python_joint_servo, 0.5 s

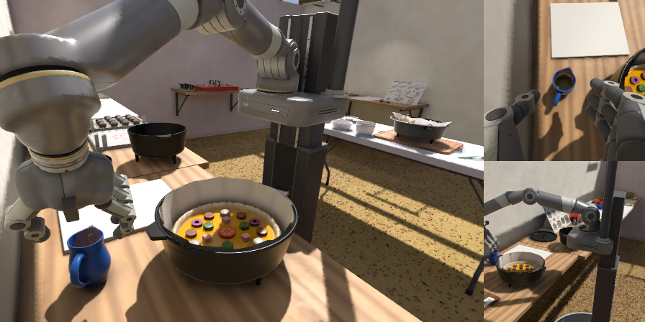R joints -17 70 9 47 -64 102 -166, 722 133 163, -13 -48 -87, -97 25 0, 90, tips 0 -58 176, 30 55 178, 0 55 178, -30 55 179. Torso joints 837. Base. Camera 810 601 439, -66 -66 -35, -72 70 5
arm.servo_j([-0.302, 1.219, 0.158, 0.814, -1.116, 1.780, -2.900])
arm.gripper.move(0.090)
arm.move_thumb(0.000, -0.058, 0.176)
arm.move_index(0.030, 0.055, 0.178)
arm.move_middle(0.000, 0.055, 0.178)
arm.move_ring(-0.030, 0.055, 0.179)
torso.move(0.837)
base.move(0.000, 0.000, 0.000)

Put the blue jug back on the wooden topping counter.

finish()
